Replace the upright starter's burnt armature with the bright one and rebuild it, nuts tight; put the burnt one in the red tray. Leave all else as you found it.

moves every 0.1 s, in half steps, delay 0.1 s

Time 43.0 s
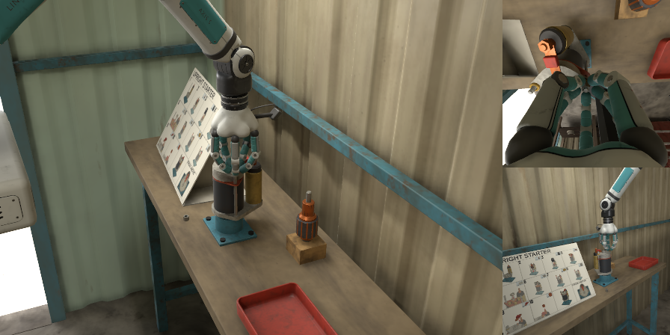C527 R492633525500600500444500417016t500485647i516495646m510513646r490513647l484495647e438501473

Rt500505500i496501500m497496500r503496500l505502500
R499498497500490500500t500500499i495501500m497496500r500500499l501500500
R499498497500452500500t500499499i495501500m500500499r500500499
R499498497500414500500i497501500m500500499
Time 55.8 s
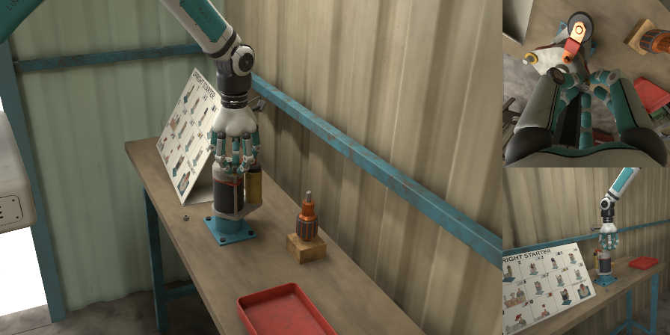C527 R492633525500600500488500401027t500479646i520493647m513517646r487518647l479493647e438501473

R499498497501582498500i495502500r503496500l505502500
R498498496501538498500t500504501i495502500m498496501r503496500l505502500
Rt500504501i495502500m498496501r503496500l505502500
R499498497500500500500t500505500i494502500m497496500r503495500l506502500
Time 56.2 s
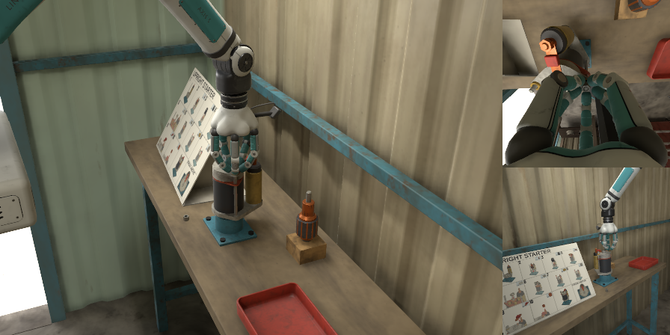C527 R492633525500600500444500417017t500484647i515495647m510514647r491513647l485495647e438500473

Rt500506499i494502499m496495499r503495499l506502499
R499498497500476500500t500501499i499500499m496495499r501499499l501500499
R499498497500434500500t500502499i496501498m499498499r502497499l504501498
R499498497500404500500t500507496i489503494m495493495r506491495l511503494
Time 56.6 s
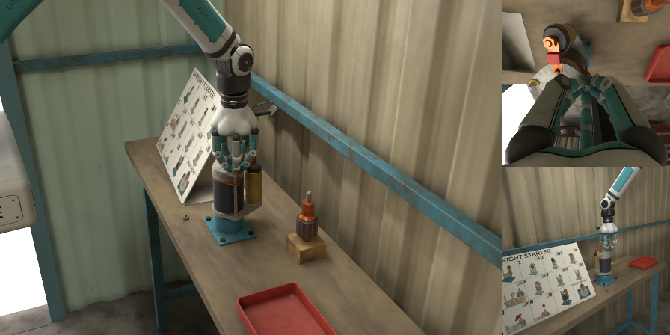C527 R492632525500600500456500410011t500486647i513496648m507511648r492511647l487496648e438500473

R499498497500396500500t500513493i482505489m491487490r511486490l519506489
R499498497500396500500t500516491i478506486m489483487r514482486l523508485
R499498497500396500500t500515491r513483486l522507486
R499498497500396500500l521507486
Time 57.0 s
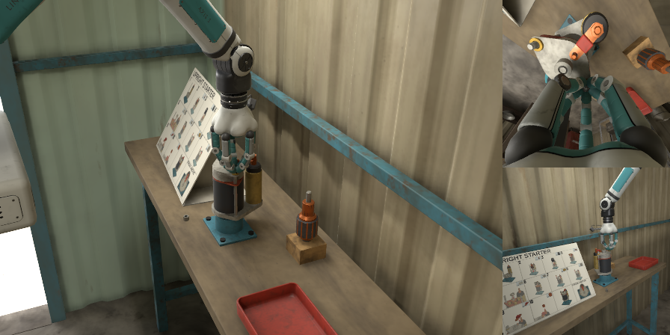C527 R492633525500600500532500405008t500487647i512498647m506510646r493510647l488497647e438501473

R500496496500396500500i478504486
R500496496500394500500
R499496497500394500500
R499496497500396500500
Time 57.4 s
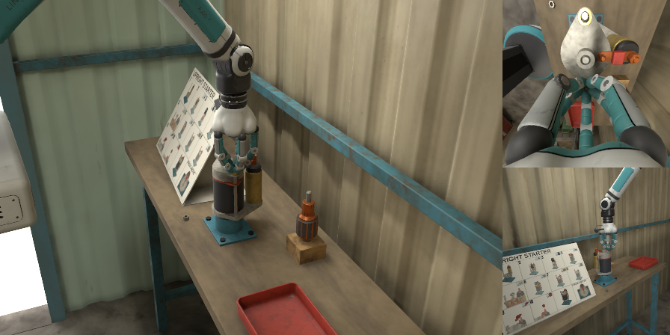C527 R492633525500600500590500457008t500487647i512497647m506510646r493510647l489497647e438500473

R499496497500396500500
R499498497500396500500
R499498497500396500500
R500496496500396500500
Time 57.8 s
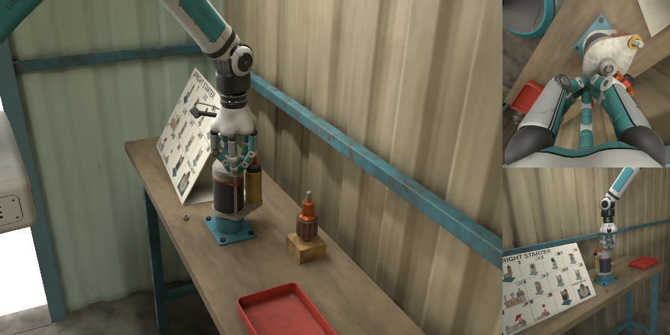C527 R492633525500600500594500534008t500487647i512497647m506510646r493510647l489497647e438500473

R500496496500396500500
R499498497500394500500
R499496497500394500500i478503486m491483488
R499496497500396500500
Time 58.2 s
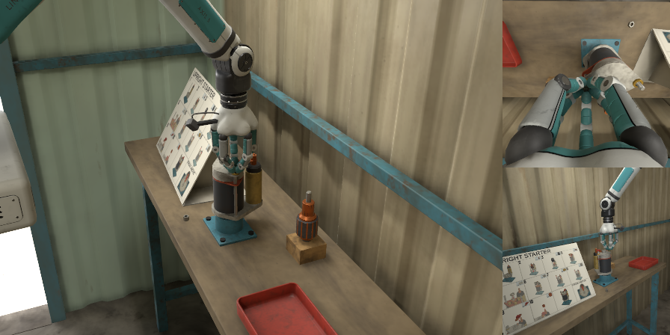C527 R492632525500600500542500591008t500487647i512497647m507510646r493510647l489497647e438500473

R499498497500396500500
R499498497500396500500
R499496497500396500500
R499496497500396500500
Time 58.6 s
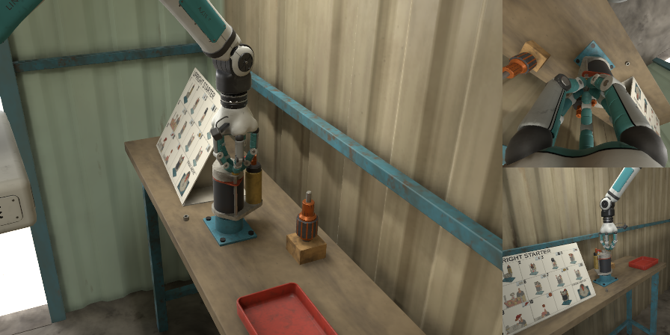C527 R492632525500600500465500594008t500487647i512497647m507510646r494510647l489497647e438500473

R499498497500396500500
R500498496500394500500
R500496496501394498500
R499496497501396498500
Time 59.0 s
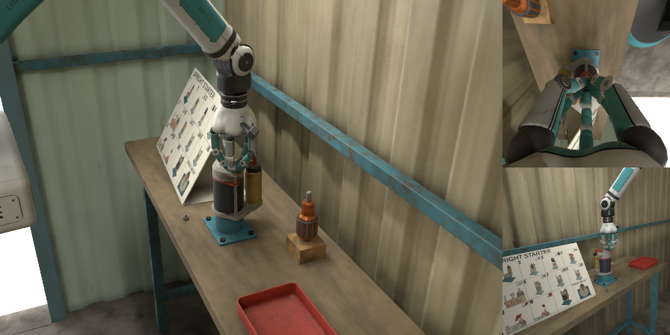C527 R492632525500600500408500540008t500488647i512497647m507510646r494510647l488497647e438501473

R499498497500396500500t500510495i485502492m494489493r507488492l514504492
R499498497500396500500t500502498i496501498m498497498r502497498l503501498
R499498497500406500500t500499500i501500500m500501500r500501500l499500500
R499498497500444500500
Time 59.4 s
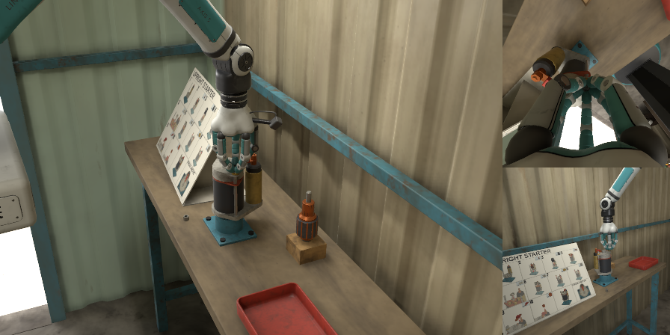C527 R492632525500600500407500464010t500487647i512497648m507510647r493511647l487497648e438500473

R499498497500492500500t500499500m501500500r500500499
R499498497500546500500i500499499m501500499r500500499l500500499
R499498497500586500500t500496499i503498499m502502499r498503499l497499499
R499498497500602500500t500493500i508497499m505506499r495506499l492496499
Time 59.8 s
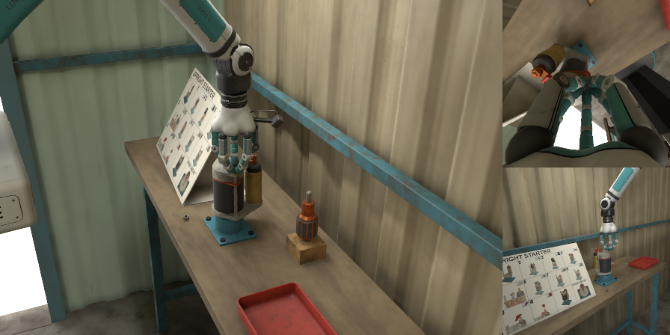C527 R492632525500600500404500472013t500485647i514496647m509512647r492512647l486497647e438500473

R500498496500604500500t500494500i508497500m504506500r494507499l491496499
R498498496501604498500i505498500r496504500l495497500
R498498496501604498500
R499498497500604500500
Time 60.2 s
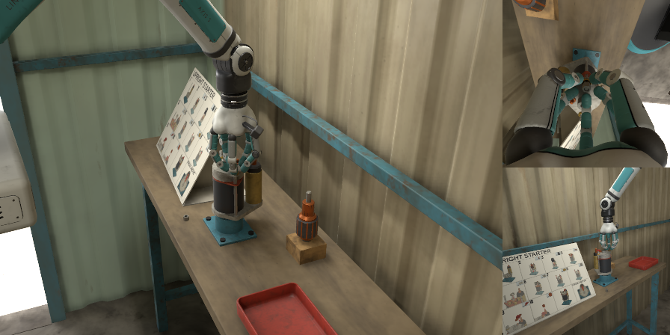C527 R492632525500600500413500549027t500479647i521494646m513517646r487518646l479493646e438500473

R499498497502604501500l501500500
R499498497502606501500
R499496497500606500500
R499498497500604500500
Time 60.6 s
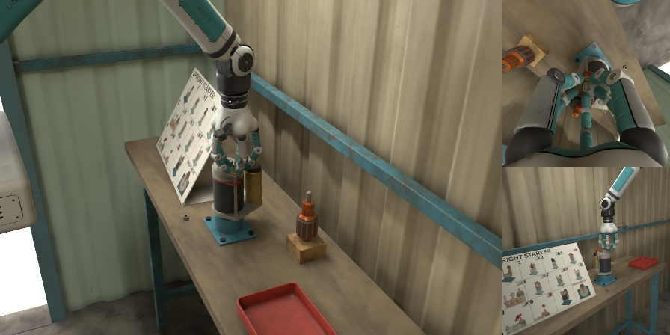C527 R492632525500600500474500597028t500479647i521494646m513518646r487518646l479493646e438500473

R499498497500604500500
R498498496500604500500
R499498497500604500500
R499498497500604500500
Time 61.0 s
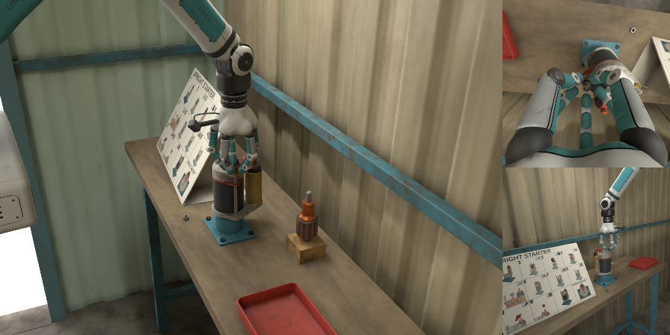C527 R492632525500600500550500586028t500479647i521494646m513518646r487518646l480493646e438500473

R499498497500604500500
R498498496500604500500
R498498496500604500500
R499498497501604498500
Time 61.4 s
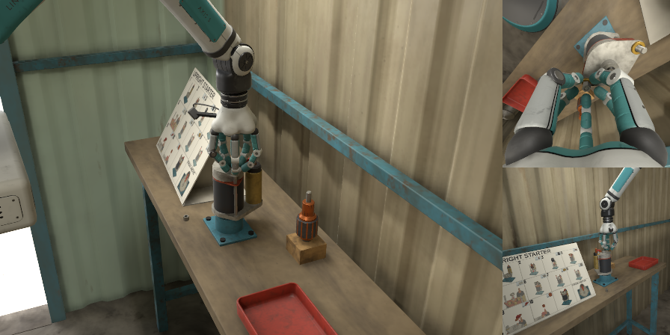C527 R492632525500600499597500525028t500479647i521494646m513518646r487518646l480493646e438501473

R499498497501606498500
R499498497502606501500
R499496497502604501500
R499498497500604500500
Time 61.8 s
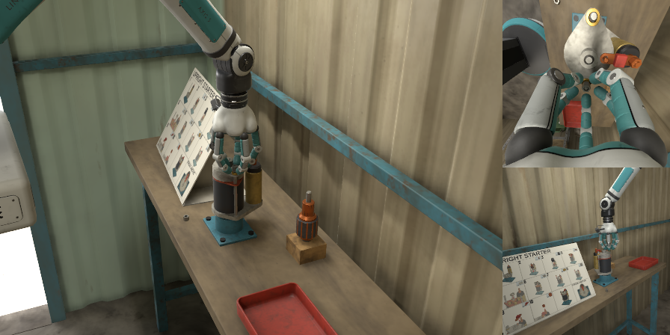C527 R492632525500600500585500448028t500479647i521494646m513518646r487518646l480493646e438500473

R499498497500604500500
R499498497500604500500
R499498497500604500500
R498498496500604500500t500501500i499500500
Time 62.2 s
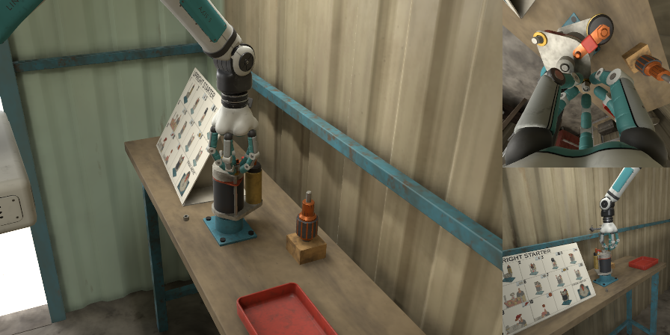C527 R492632525499600500523500403028t500479647i521494646m513518646r487518646l480493646e438501473

R498498496500604500500t500505500i496501500m498497500r502497500l504502500
R499498497500604500500m497496500
R499498497500574500500t500505500i495501500r502497500l504502500
R499498497500530500500t500505500i495501500m497496500r503496500l505501500
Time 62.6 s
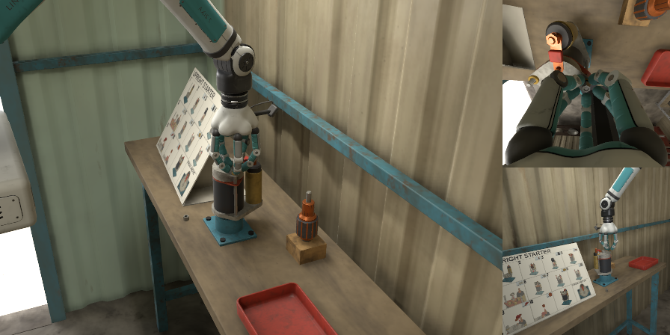C527 R492632525499600500449500414021t500483647i518494647m511515647r488516646l482494647e438501473

Rt500505500i495502500m497496500l505501500
Rt500505500i495502500m497496500r503496500l505501500
Ri495502500m497496500r503496500l505502500
R498498496501494498500t500500499i495502499m500500499r503496500l505502499
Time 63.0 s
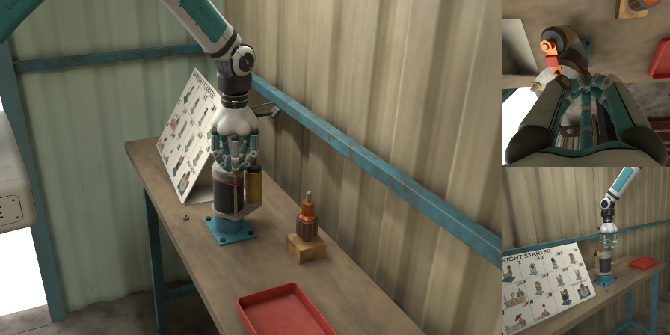C527 R492632525499600500444500417012t500488647i513496647m509512647r491512647l487496647e438501473

R498498496501460498500t500504498i496501497m497496497r502497498l504502497
R499498497500420500500t500510494i489504492m492490492r506491493l511504492
R500498496500400500500t500515492i482506488m489484489r510486489l517506488
R500498496500396500500t500515491i480506487m488483488r512485488l519507487
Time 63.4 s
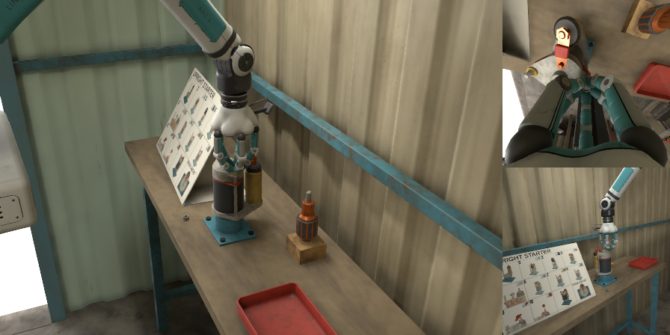C527 R492632525500600500481500402010t500489647i511497646m508511646r491511646l488496646e438500473

R499496494500396500500i482505488m489484488
R499496494500396500500m489485489
R499496494500396500500
R499496494500396500500
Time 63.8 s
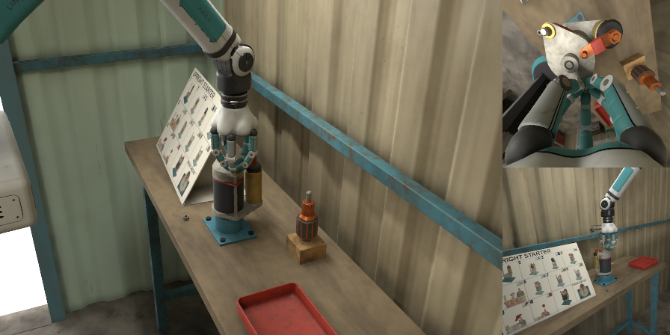C527 R492632525500600500557500417009t500489646i510496646m507510646r491510646l489495646e438500473

R500496496500394500500
R500496496500394500500
R500496496500396500500
R500496496500396500500
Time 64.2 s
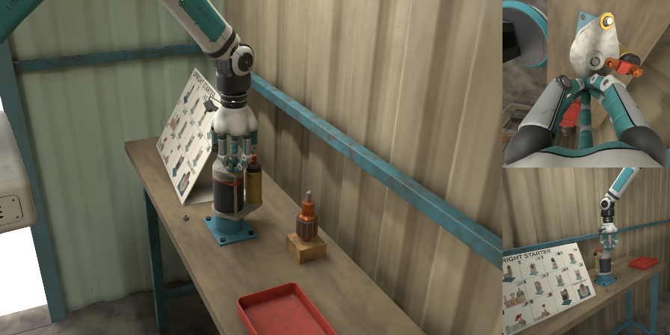C527 R492632525500600500599500483009t500489646i511496646m508510646r491510646l489495646e438500473

R500496496500396500500
R500496496500396500500
R502496497500396500500
R502496497500396500500r513486488l517508488
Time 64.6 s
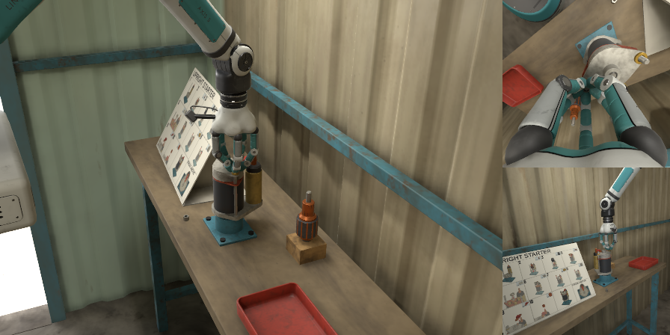C527 R492632525500600499581500558009t500489646i511496646m508510646r491510646l489496646e438500473

R502496497500396500500
R501496498500394500500
R501496498503394499500
R501496498503396499500
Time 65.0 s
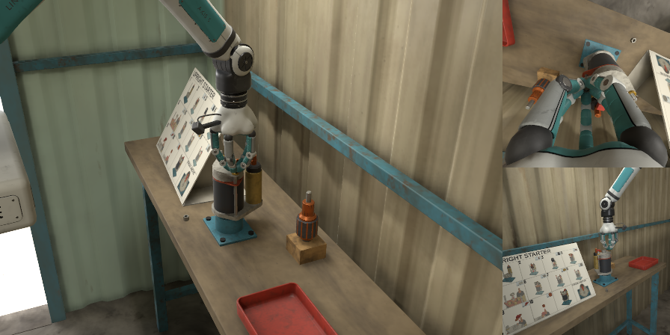C527 R492632525500600499515501599009t500489646i511496646m508510646r492511646l489496646e438500473

R501496498500396500500
R501496498498396499500
R499496497500396500500
R499496497500396500500m487485488r513486487
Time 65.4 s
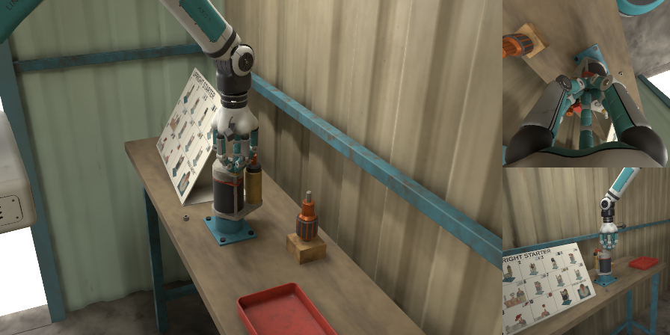C527 R492632525500600500440500580009t500489646i511496646m508510646r492511646l489496646e438500473

R499496497501396498500
R499496497501394498500
R499496497500394500500t500513492i483505489m488486489r513486488l517506489
R498496499500396500500t500506496i492503495m494493495r506493495l508503495
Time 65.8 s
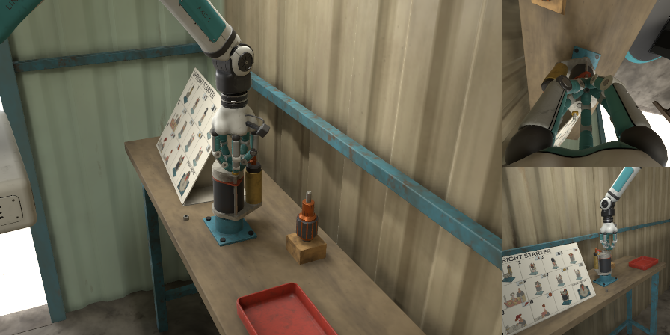C527 R493632525500600500401500513009t500489646i511496646m508510646r492511646l489496646e438500473

R498496496500396500500t500499500i500499500m500499500r500499500l500501500
R498496496500420500500m501500500r500501500l499500500
R498496496500462500500i501500500m501501500r500501500
R499498497502514501500t500500499l500500499
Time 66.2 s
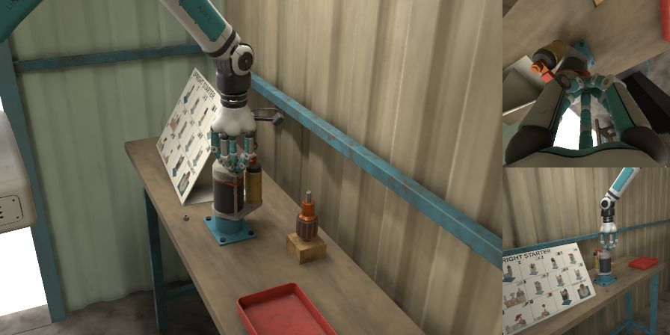C527 R492632525500600500413500451012t500487647i512495647m509511647r490512646l487495647e438500473

R499498497502564501500t500499499i501500499m501501499r500501499l499500499
R498498496500594500500t500494499i505498499m503504499r497504499l495499499
R498498496500604500500t500490500i509497500m504508500r495507500l492498500
R499498497500604500500t500493500m503506500r496506501l494498501
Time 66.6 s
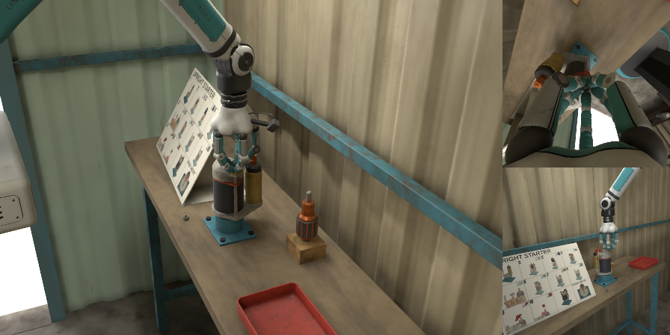C527 R492632525500600500400500499018t500484646i515495646m511513646r490514645l485495646e438500473

R499498497500604500500i504499501m502503501r498503501
R499498497500604500500r500500501
R499498497500604500500
R499498497500604500500m499500500r501499500
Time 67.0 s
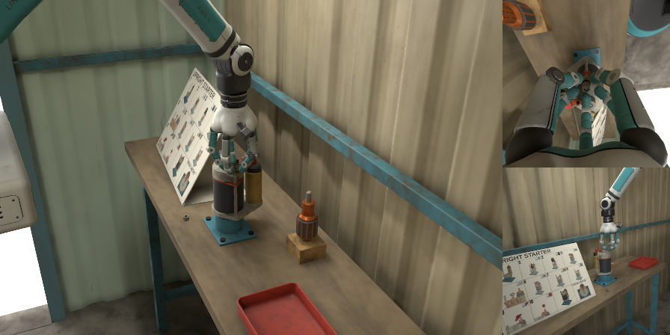C527 R492632525500600500429500570028t500478646i521493647m513518647r487518647l480493647e438500473

R499498497500604500500
R499498497500604500500
R499498497500604500500
R499498497500604500500
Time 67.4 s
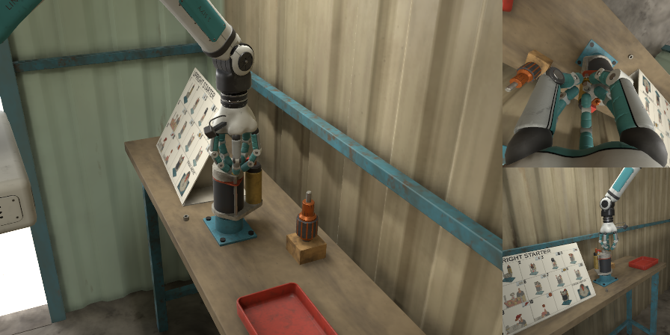C527 R492632525500600500500500600028t500478646i520493647m512518647r487518647l480493647e438500473

R499498497500604500500
R498498496500604500500
R498498496500604500500
R499496497501604498500
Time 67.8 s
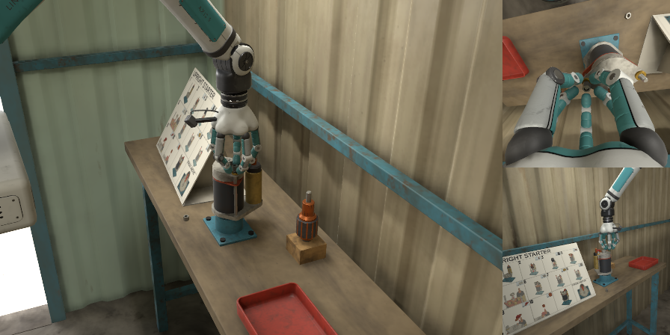C527 R492632525500600499571501570028t500478646i520493647m512518647r487518647l480493647e438500473

R499496497501604498500
R499498497502602501500
R499498497502602501500
R499498497500604500500
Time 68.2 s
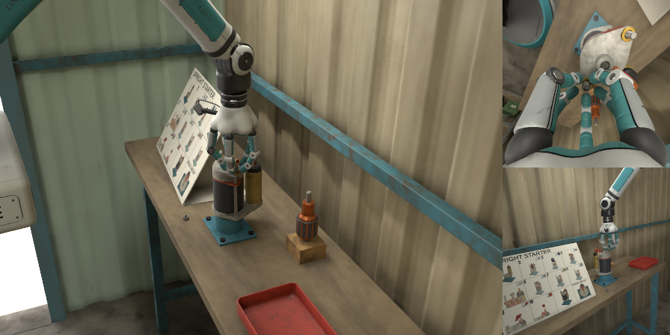C527 R492632525500600500600500499028t500478646i520493647m512518647r487518647l480493647e438500473

R499498497500604500500
R499498497500604500500
R498498496500604500500
R498498496500604500500
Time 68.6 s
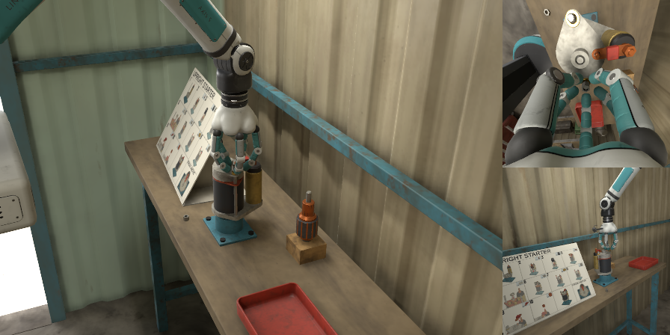C527 R492632525500600500570500428028t500478646i520493647m512518647r487518647l480493647e438500473

R499498497500604500500t500502501i497501500m499497500r502498500l503501500
R499498497501604498500t500504501i495502500m497495500r503496500l505502500
R499498497501590498500t500504500i495502500r503496500
R499496497500552500500t500506500i495502500m497495500r503495500l505502500
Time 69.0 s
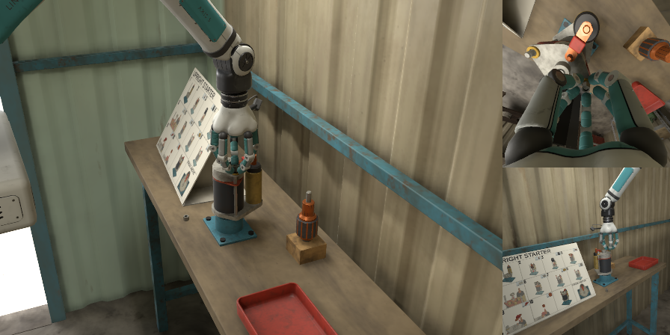C527 R492632525500600500499500400022t500481647i518494647m511515647r489515647l483494647e438500473

Rt500506500i495502500m497495500r503495500l505502500
Rt500505500i495502500m497495500r503495500l505502500
Rt500506500i494502500m496495500r502497500l506502500
R499500497500486500500t500501499i497501499m498498499r502498499l503501499
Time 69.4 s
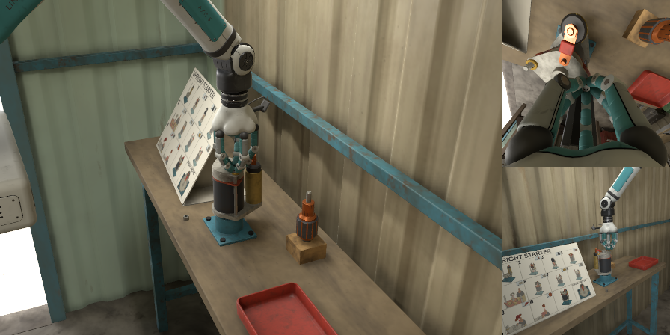C527 R492632525500600500485500401012t500487647i513496648m508511648r491512648l487496648e438500473

R499500497500448500500t500506496i491503494m493492494r507491494l510503494
R498500496500412500500t500511493i484505489m489485488r511485489l517506488
R498500496500396500500t500514491i480506486m487482485r514482485l521508485
R499498497500396500500i481506487m488483486
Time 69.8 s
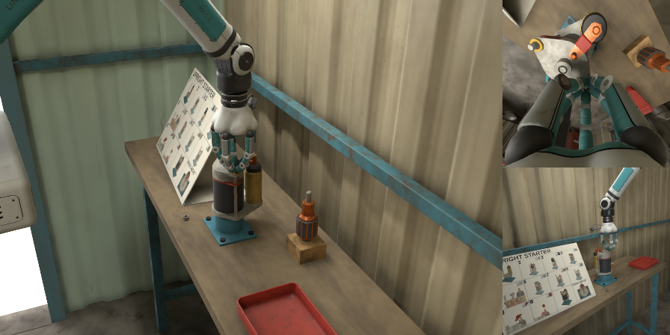C527 R492632525500600500531500405009t500488646i511496647m507510647r492510647l488495647e438500473

R499498497500396500500t500513492r513484486l519509486
R499496497502396501500r513484487
R500496496502396501500
R500496496500396500500
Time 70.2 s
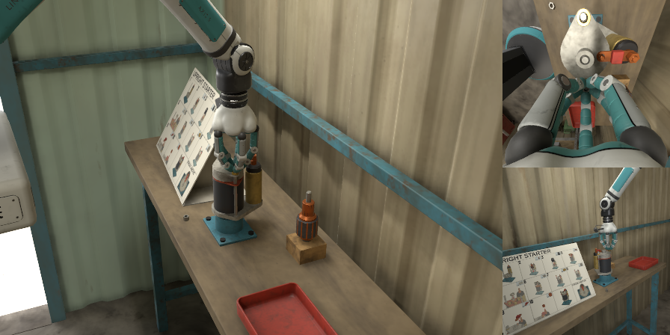C527 R492632525500600500589500455008t500488646i511496646m508509647r492510647l489495647e438500473

R500496496500396500500
R500496496500396500500
R500496496500396500500
R499496497500396500500
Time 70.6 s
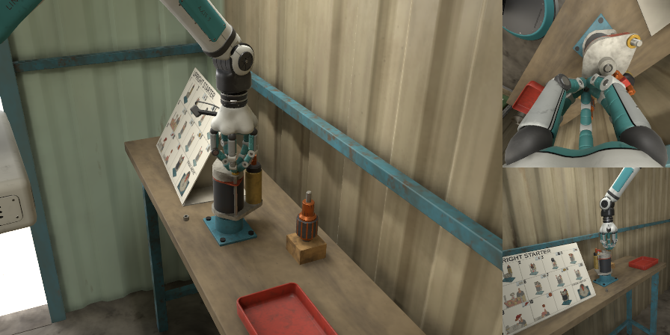C527 R492632525500600500595500532008t500488646i511496646m508509647r492510647l489495647e438500473

R499496497500394500500m487484487r514484487l518510487
R500498496500394500500
R500498496500396500500
R500496496500396500500
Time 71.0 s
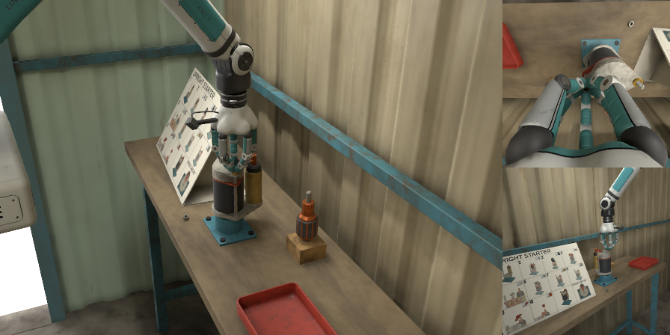C527 R492632525500600500543500590008t500489646i511496646m508509647r492510647l489496647e438500473

R499498497500396500500
R499498497500396500500
R499498497500396500500
R499498497500396500500m485485487
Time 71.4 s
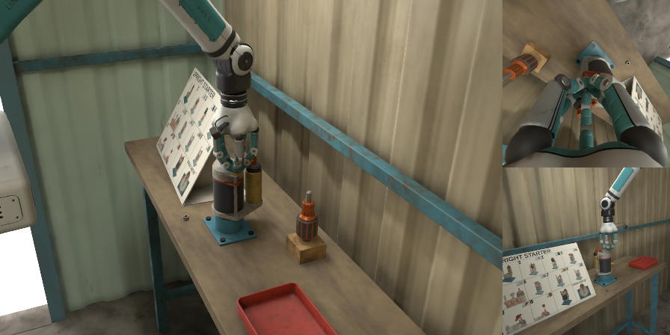C527 R492632525500600500467500594008t500489646i511496646m508509647r492510647l489496647e438500473

R499498497500396500500
R499498497500396500500
R499498497500406500500
R499496497500444500500
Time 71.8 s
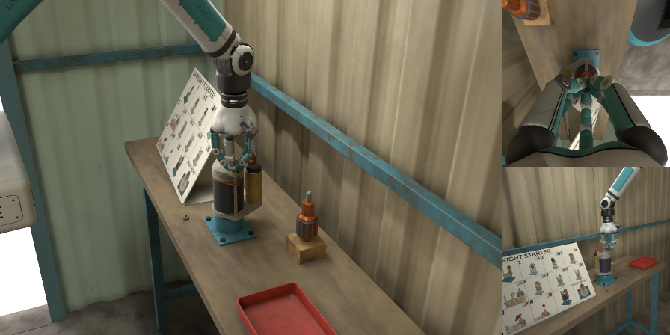C527 R492632525500600500410500543008t500489646i511496646m508509647r492510647l489496647e438500473

Rt500511494i483508488m485485486r514483486l519508487
Rt500509495i485507490m487487488r512486488l516507489
Rt500507496i488506492m488489490r510488490l513506491
R499496497502500501500l513507491
